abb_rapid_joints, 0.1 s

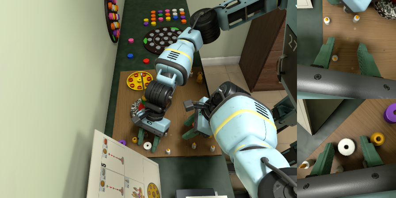R joints 88 -3 -94 55 -106 49 1, 570 127 849, 24 40 -88, 87 -50 1, 48. L joints 107 35 -113 128 43 -72 -85, 430 111 920, 50 -9 -86, -17 -98 0, 42. Torso joints 475. Base. Camera 498 485 1535, 8 -64 -77, -100 -3 -8
T_ROB_R: MoveAbsJ [88.2,-3.2,-93.7,55.4,-105.5,49.1,1.3], vmax, fine, tool0;
T_ROB_R: g_MoveTo 48.0;
T_ROB_L: MoveAbsJ [106.7,35.0,-113.0,127.9,43.1,-72.3,-84.6], vmax, fine, tool0;
T_ROB_L: g_MoveTo 42.3;
Set_torso [475.5];
Set_base [0.0,0.0,0.0];

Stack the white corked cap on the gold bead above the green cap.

T_ROB_R: g_MoveTo 11.3;
Set_base [0.0,-0.2,0.0];
